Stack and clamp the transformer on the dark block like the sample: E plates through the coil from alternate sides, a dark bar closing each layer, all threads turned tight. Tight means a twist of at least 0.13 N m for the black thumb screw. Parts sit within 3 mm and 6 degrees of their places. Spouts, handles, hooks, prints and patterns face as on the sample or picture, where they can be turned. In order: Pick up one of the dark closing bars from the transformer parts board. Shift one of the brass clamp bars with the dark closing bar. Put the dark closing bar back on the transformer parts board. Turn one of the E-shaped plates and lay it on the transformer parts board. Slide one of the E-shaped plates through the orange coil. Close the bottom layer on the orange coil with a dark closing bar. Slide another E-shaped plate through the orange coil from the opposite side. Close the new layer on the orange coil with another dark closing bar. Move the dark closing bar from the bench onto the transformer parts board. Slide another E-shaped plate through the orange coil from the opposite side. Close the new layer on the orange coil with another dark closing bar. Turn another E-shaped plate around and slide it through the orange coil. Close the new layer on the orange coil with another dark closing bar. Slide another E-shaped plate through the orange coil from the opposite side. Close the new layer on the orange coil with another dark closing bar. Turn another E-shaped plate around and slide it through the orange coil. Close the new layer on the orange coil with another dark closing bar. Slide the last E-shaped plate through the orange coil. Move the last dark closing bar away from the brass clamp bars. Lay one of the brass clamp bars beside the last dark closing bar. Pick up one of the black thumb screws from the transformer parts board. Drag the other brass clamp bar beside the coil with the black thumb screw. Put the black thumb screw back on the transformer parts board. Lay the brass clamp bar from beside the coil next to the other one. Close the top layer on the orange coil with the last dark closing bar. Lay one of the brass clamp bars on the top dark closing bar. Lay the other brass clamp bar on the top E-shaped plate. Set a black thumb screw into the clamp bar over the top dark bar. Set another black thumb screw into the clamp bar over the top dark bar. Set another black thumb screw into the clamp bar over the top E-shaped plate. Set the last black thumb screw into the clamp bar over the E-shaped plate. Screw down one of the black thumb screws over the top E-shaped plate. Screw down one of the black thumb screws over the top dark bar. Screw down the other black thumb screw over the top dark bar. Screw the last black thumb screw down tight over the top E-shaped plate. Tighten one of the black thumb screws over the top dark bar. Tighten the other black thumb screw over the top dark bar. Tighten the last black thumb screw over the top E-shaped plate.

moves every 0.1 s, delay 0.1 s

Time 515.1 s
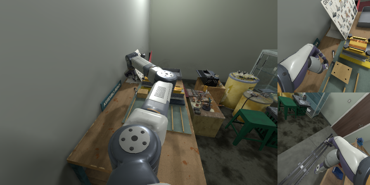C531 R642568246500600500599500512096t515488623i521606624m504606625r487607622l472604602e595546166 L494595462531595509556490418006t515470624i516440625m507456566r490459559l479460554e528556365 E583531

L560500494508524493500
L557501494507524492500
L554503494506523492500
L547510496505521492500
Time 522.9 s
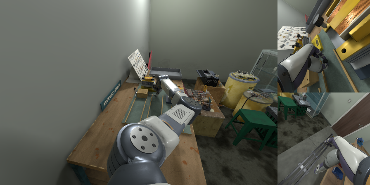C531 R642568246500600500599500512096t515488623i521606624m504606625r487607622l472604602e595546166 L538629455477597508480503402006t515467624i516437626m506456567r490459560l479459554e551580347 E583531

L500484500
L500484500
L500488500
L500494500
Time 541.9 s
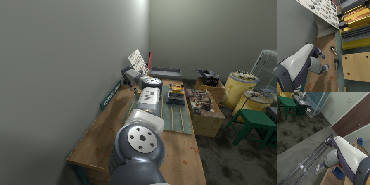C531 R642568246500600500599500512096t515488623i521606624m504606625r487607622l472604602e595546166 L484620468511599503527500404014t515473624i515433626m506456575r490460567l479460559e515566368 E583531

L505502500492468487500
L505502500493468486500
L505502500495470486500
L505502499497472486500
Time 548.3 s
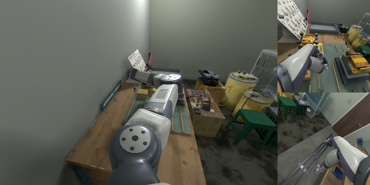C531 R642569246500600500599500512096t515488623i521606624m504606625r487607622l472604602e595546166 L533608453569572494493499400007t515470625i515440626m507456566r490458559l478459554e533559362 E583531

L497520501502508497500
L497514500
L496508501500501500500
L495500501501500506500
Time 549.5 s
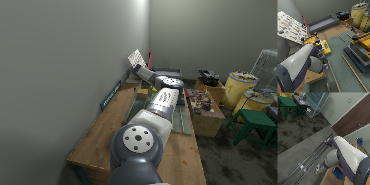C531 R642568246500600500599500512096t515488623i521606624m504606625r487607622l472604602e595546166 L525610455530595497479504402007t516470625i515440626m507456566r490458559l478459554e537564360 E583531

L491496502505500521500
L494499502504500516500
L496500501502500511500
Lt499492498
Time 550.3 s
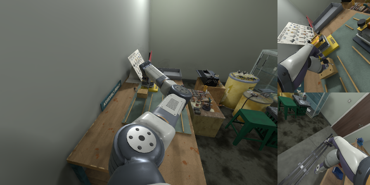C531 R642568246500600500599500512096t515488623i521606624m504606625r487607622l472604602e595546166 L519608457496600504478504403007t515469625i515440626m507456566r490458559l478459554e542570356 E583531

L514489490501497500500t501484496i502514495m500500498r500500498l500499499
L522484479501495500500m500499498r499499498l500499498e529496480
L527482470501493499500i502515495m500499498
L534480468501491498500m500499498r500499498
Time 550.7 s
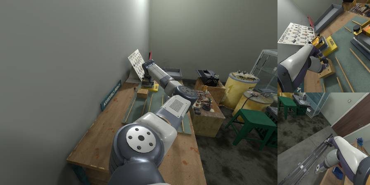C531 R642568246500600500599500512096t515488623i521606624m504606625r487607622l472604602e595546166 L524604452496600506482505402006t514469625i515440626m507456565r490458558l478459553e549570352 E583531

L539479471501490498500
L543478476501491498500
L544478481501491499500
L542480489500491499500
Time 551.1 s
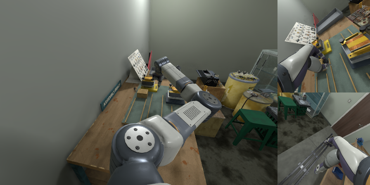C531 R642568246500600500599500512096t515488623i521606624m504606625r487607622l472604602e595546166 L540595440498600508495508400006t514468625i515440626m507455563r490457556l478458552e563569338 E583531

L539484496500492499500
L532490500501494499500
L526495501501496499500
L516502500
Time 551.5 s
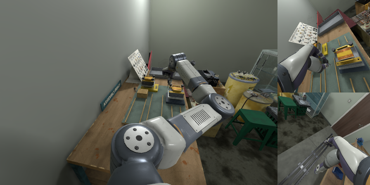C531 R642568246500600500599500512096t515488623i521606624m504606625r487607622l472604602e595546166 L556589437499600509507509401006t514468625i515440626m507455563r490457556l478458552e568567332 E583531

L507506500
L501507500
hold
hold
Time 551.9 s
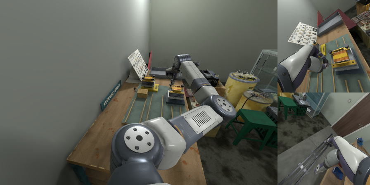C531 R642568246500600500599500512096t515488623i521606624m504606625r487607622l472604602e595546166 L560590437499600509508509401006t514468625i515440626m507455563r490457556l478458552e568568331 E583531

L500500500
hold
Lt503485495l500500499
L500500500500500499500
L498501500499500492500
L496502500499500487500e501488501
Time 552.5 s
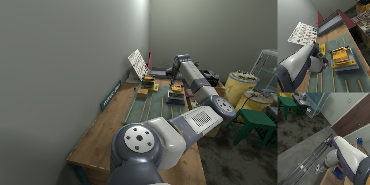C531 R642568246500600500599500512096t515488623i521606624m504606625r487607622l472604602e595546166 L560590437500600509508509401006t515468625i515439626m507455563r490457556l478458551e568568331 E583531

L496502500499500489500
L498502500
hold
hold
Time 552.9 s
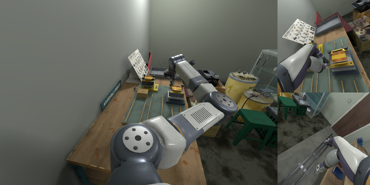C531 R642568246500600500599500512096t515488623i521606624m504606625r487607622l472604602e595546166 L560591437513599507509506401006t515468624i515439626m507455563r490457556l478458551e569565332 E583531

hold
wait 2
Lt501486496
L501500499500500501500
L501501498502500501500
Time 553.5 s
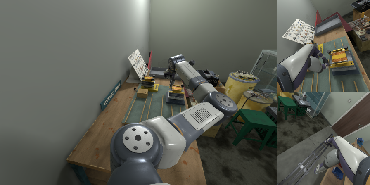C531 R642568246500600500599500512096t515488623i521606624m504606625r487607622l472604602e595546166 L560591437513599507509506401006t515468624i515439626m507455563r490457556l478458551e569565332 E583531

L500501498502500501500
L500502499
hold
L500502501
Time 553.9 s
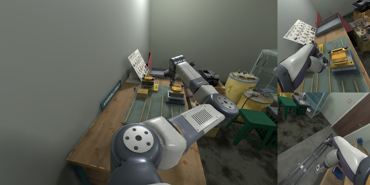C531 R642568246500600500599500512096t515488623i521606624m504606625r487607622l472604602e595546166 L560592437511599509509508401006t515468625i515440626m507455563r490457556l478458551e569566330 E583531

L500502500
L499502499
hold
L500501500
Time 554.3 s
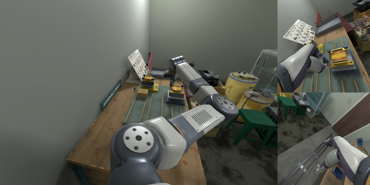C531 R642568246500600500599500512096t515488623i521606624m504606625r487607622l472604602e595546166 L560593437511599509509508401006t515468625i515440626m507455563r490457556l478458551e569567330 E583531

hold
hold
hold
L500502500
L500503501
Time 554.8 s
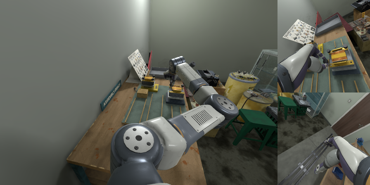C531 R642568246500600500599500512096t515488623i521606624m504606625r487607622l472604602e595546166 L560593437511599509509508401006t515468625i515440626m507455563r490457556l478458551e569567330 E583531

L500504501
L500504501
L500505500
L500504500
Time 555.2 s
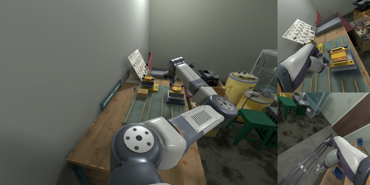C531 R642568246500600500599500512096t515488623i521606624m504606625r487607622l472604602e595546166 L560594437511599509509508401006t515468625i515440626m507455563r490457556l478458551e569568330 E583531

L500502500
hold
hold
L500501500
L500502500
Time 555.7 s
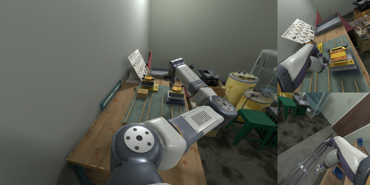C531 R642568246500600500599500512096t515488623i521606624m504606625r487607622l472604602e595546166 L560596437511599509509508401006t515468625i515440626m507455563r490457556l478458551e569568330 E583531

L500503500
L500503500
L500504500
L500503500
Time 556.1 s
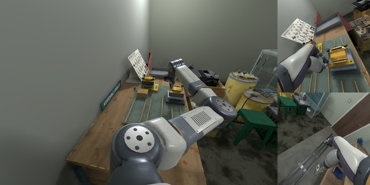C531 R642568246500600500599500512096t515488623i521606624m504606625r487607622l472604602e595546166 L560597437511599509509508401006t515468625i515440626m507455563r490457556l478458551e569569330 E583531

L500502500
hold
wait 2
L500502500
L500503500
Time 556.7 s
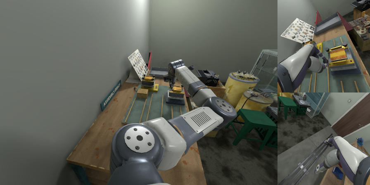C531 R642568246500600500599500512096t515488623i521606624m504606625r487607622l472604602e595546166 L560598437511599509509508401006t515468625i515440626m507455563r490457556l478458551e569569330 E583531

L500504500
L500504500
L500504500
L500503500
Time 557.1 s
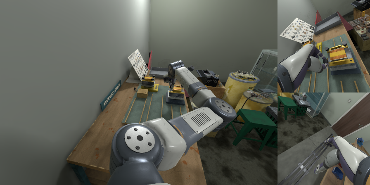C531 R642568246500600500599500512096t515488623i521606624m504606625r487607622l472604602e595546166 L560599437511599509509508401006t515468625i515440626m507455563r490457556l478458551e569570330 E583531

L500502500
hold
hold
hold
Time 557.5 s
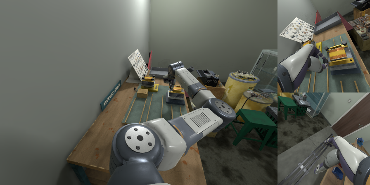C531 R642568246500600500599500512096t515488623i521606624m504606625r487607622l472604602e595546166 L560600437511599509509508401006t515468625i515440626m507455563r490457556l478458551e569571330 E583531

L500501500t500486496
L500503500
L500504500
L500504500
L500504499
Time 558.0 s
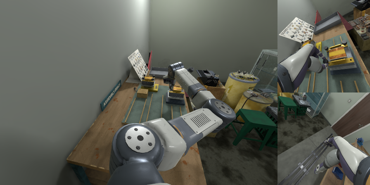C531 R642568246500600500599500512096t515488623i521606624m504606625r487607622l472604602e595546166 L560601437511599509509508401006t514468625i515440626m507455563r490457556l478458551e569571330 E583531

L500504499
hold
hold
hold
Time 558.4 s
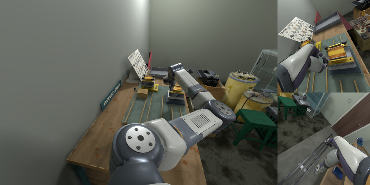C531 R642568246500600500599500512096t515488623i521606624m504606625r487607622l472604602e595546166 L560602437512599509509508401006t514468625i515440626m507455563r490457556l478458551e569572329 E583531

hold
hold
L499500500
hold
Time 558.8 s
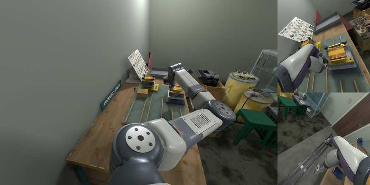C531 R642568246500600500599500512096t515488623i521606624m504606625r487607622l472604602e595546166 L560602437511599509509508401006t514468625i515440626m507455563r490457556l478458551e569572329 E583531

hold
Lt501489497i502511496
Lt501496499i501504499
Lt500501500i500499500
Lt500503500i500497500
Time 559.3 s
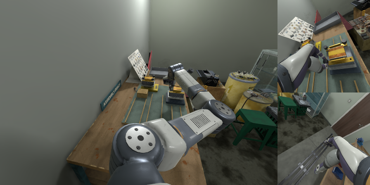C531 R642568246500600500599500512096t515488623i521606624m504606625r487607622l472604602e595546166 L559603437511599509509508401007t515469625i516439626m507455563r490457556l478458551e569572329 E583531

Lt499505500i499495500
Lt500507499i499493499m500502503r500502504l501501504
Lt500503500i499495500m500501504r500501504l500501503
Li500498500m500501507r500502507l501502506
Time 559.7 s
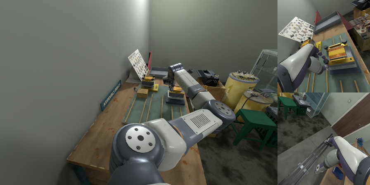C531 R642568246500600500599500512096t515488623i521606624m504606625r487607622l472604602e595546166 L559602437511599509509508401016t514475624i515433626m507456564r490458558l478459553e569572329 E583531

Lt501499500m500500504l500501503
Lt501499500r500500504
Lm499500502r500500502l500500502
Li500501499r500500502
Lm500500502
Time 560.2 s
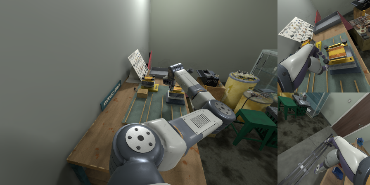C531 R642568246500600500599500512096t515488623i521606624m504606625r487607622l472604602e595546166 L559602437511599509509508401015t515474624i515432626m506456570r490459564l478461557e569572329 E583531

Lm500500502r500500502l501500502
Lm500500502e503488499
Lm500500502e506475497
Lm500500502e506469497
Le504469498
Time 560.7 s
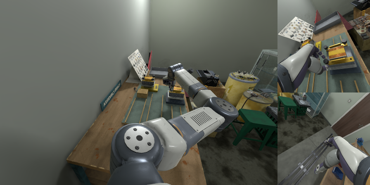C531 R642568246500600500599500512096t515488623i521606624m504606625r487607622l472604602e595546166 L559603437512599509509508401015t515474624i515432625m506457573r490459566l479461560e570567329 E583531

Le502477499
hold
hold
hold
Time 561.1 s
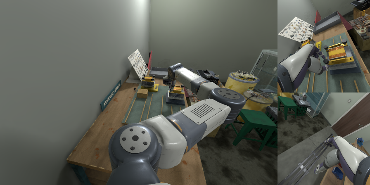C531 R642568246500600500599500512096t515488623i521606624m504606625r487607622l472604602e595546166 L559603437512599509509508401015t515474624i515432625m506457574r490459566l479461560e571559328 E583531

hold
L500491500500501501500t500501500i500499500
L499484501500503502500
L493480506501507505500
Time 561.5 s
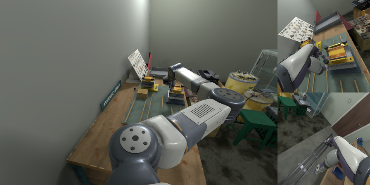C531 R642568246500600500599500512096t515488623i521606624m504606625r487607622l472604602e595546166 L559602437511599509509508401015t515474624i515432625m506457574r490459566l479461560e571558328 E583531

L484482513502511509500
L472487522503515512500e484492523
L463494529504518513500
L457497533506520514500
